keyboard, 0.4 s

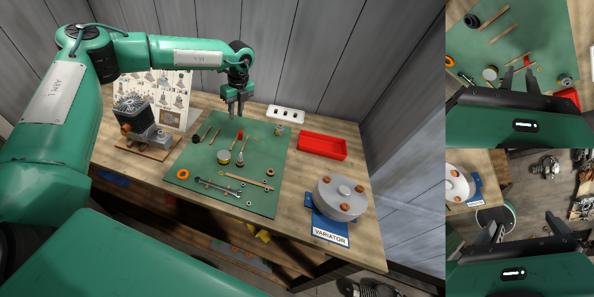R 520 295 81, 0 100 0, 93 0 -37, 110. L 48 406 563, -1 100 0, 88 1 48, 27. Base. Head 22 46. Camera 548, 0 73 69, 100 0 0

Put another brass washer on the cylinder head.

L> d73 f54 w4
